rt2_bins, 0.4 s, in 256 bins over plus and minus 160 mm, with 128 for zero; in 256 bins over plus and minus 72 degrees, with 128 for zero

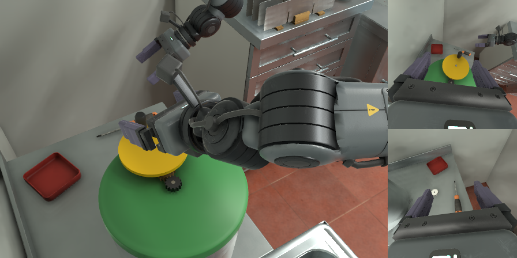R 179 -266 219, 81 -24 -53, -28 -96 0, 94. L 400 128 485, 1 -86 -52, -100 -2 0, 94. Base. Camera 619 501 920, -42 -53 -74, -78 62 0

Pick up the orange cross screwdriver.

0 128 128 124 128 128 128 0 128 128 125 128 128 128 0 128 128 128
